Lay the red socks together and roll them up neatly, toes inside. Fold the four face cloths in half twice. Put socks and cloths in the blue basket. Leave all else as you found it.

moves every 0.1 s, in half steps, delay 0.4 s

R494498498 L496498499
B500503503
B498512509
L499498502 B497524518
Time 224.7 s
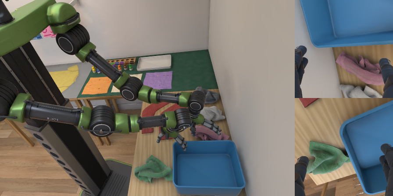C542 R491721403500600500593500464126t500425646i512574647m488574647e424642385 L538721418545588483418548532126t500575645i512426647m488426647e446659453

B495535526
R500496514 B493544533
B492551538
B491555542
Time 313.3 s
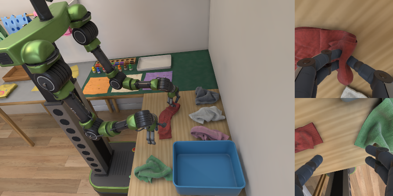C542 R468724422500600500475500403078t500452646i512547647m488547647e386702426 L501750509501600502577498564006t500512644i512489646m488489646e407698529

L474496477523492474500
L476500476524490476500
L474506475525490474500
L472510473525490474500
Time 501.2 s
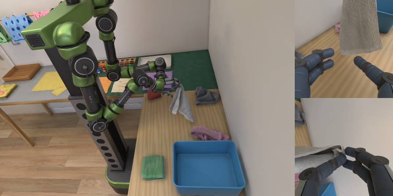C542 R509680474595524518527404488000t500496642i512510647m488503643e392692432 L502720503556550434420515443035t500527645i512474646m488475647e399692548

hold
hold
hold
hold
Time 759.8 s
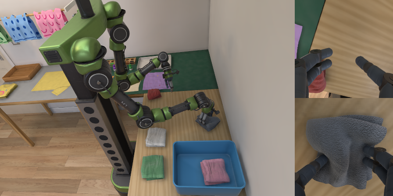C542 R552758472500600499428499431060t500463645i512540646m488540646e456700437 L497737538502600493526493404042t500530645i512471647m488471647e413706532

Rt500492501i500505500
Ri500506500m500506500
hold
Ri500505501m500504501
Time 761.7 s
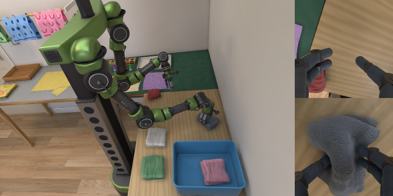C542 R552758472500600499428499431044t500469645i512530646m488531646e456700437 L497737538502600493526493404042t500530645i512471647m488471647e413706532

Rt500502500i500499500m500499500
Rt500506499i500495500m500495500
Rt500510498i500492499m500492499
Rt500511498i500491499m500490499
Rt500510498i500491498m500491498
Rt500506499i500493499m500493499
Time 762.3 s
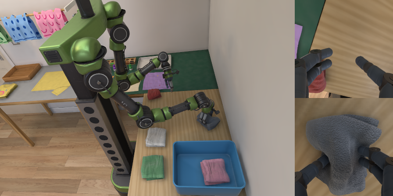C542 R552757472500600499428500431050t500466645i512532646m488534646e456700437 L497737538502600493526493404042t500530645i512471647m488471647e413706532

Rt500503500
Rt500500501i500498501m500498501
hold
hold
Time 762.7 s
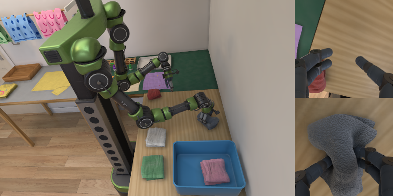C542 R552758472500600499428499431031t500477643i512524645m488525645e456700437 L497737538502600493526493404042t500530645i512471647m488471647e413706532

hold
Rt500500501m500499500
hold
Ri500500501
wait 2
Rt500504499i500497500m500497500
Rt500507498i500494499m500494499
Rt500511497i500491498m500491498
Rt500510497m500491498
Rt500509497i500492498m500492498
Ri500492498
R498498499m500494499
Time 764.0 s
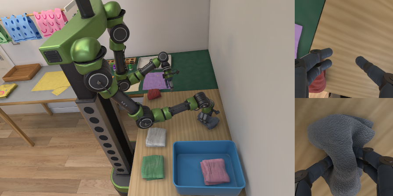C542 R552758472500600499428499431027t500478645i512521646m488522646e456700437 L497737538502600493526493404042t500530645i512471647m488471647e413706532

R498494499
R498488499t500506499i500495499m500495499
R497480500t500505499i500496499m500496499
R498474499501502498500t500503499i500497499m500497499
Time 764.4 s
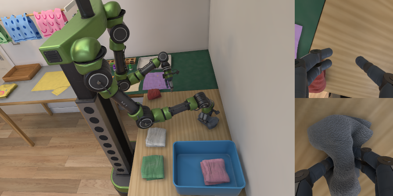C542 R552758472500600499428499431019t500482644i512518646m488518645e456700437 L497737538502600493526493404042t500530645i512471647m488471647e413706532

R497470498501506498500t500502500i500497500m500498500
R495468494500508500500t500501500i500498500m500499500
R491466489500510500500t500501500i500499500m500500501
R488462482500510500500t500501500
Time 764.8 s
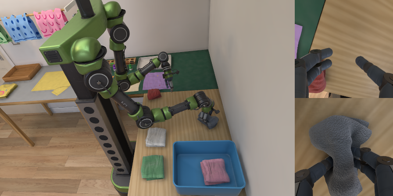C542 R552755472500600499428500431019t500482644i512517646m488518646e456700437 L497737538502600493526493404042t500530645i512471647m488471647e413706532

R484460477500510500500
R483456471500508500500t500501500i500499500
R481454467500508500500m500499499
R477450462500510500500
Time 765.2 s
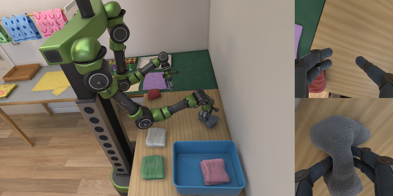C542 R551750471500600500424500434021t500480645i512518647m488519647e455701437 L497737538502600493526493404042t500530645i512471647m488471647e413706532

R475446458500510500500t500501500
R473442455500510500500
R469440449499510502500
R466438447499510502500
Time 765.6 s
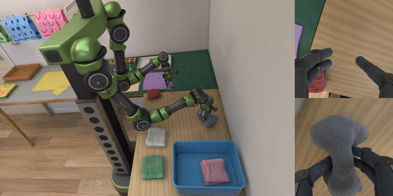C542 R548743466501600500421500439023t500479645i512519647m488519647e452702435 L497737538502600493526493404042t500530645i512471647m488471647e413706532

R466434444499508502500
R463432440500508500500
R461428437500510500500
R466440444
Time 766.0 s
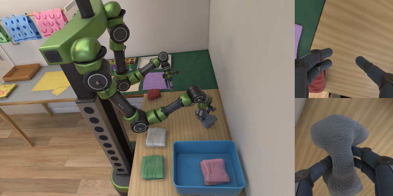C542 R544733458501600500418500443023t500479646i512519647m488519646e449703433 L497737538502600493526493404042t500530645i512471647m488471647e413706532

R478462465
hold
hold
hold
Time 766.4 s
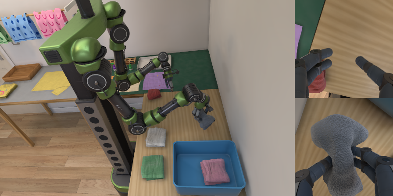C542 R538721447501600500415501448023t500479646i512519647m488519646e446704431 L497737538502600493526493404042t500530645i512471647m488471647e413706532

hold
hold
hold
hold
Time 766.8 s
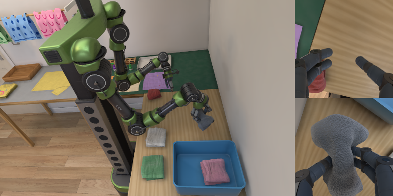C542 R536718445500600500414500449023t500479646i512519647m488519646e446704430 L497737538502600493526493404042t500530645i512471647m488471647e413706532

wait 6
R496488471500508500500
R493480439500514500500
R491474418500518500500
R490474413500518500500
R492478414500518500500
R492482414500518500500
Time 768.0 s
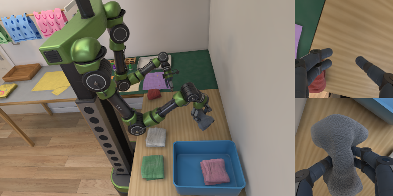C542 R536717444500600500414500450023t500479646i512519647m488519646e446704429 L497737538502600493526493404042t500530645i512471647m488471647e413706532

R492486417500520500500
R491490415500520500500
R491494415498520499500
R491498411497522500500
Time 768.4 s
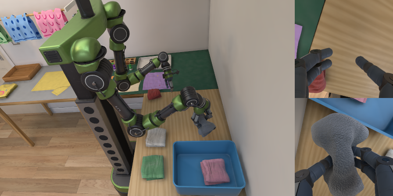C542 R535713429500600500409500459023t500479646i512519647m488519646e446704426 L497737538502600493526493404042t500530645i512471647m488471647e413706532

R491500408497522500500
R490504405500522500500
R490506410500522500500
R491506415500524500500
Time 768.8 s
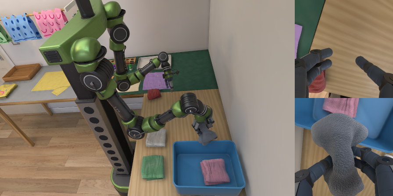C542 R534712414500600500404500470023t500479646i512519647m488519646e446704423 L497737538502600493526493404042t500530645i512471647m488471647e413706532

R492508431498524499500
R494510445498522499500
R495518462498518499500
R497528473499514502500
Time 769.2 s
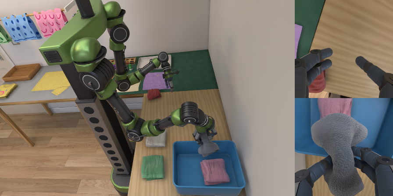C542 R533712398500600500401500483023t500479646i512519647m488519646e447703419 L497737538502600493526493404042t500530645i512471647m488471647e413706532

R500546483500510500500
R500560486500508500500
R501570488498508499500
R502572490498510499500
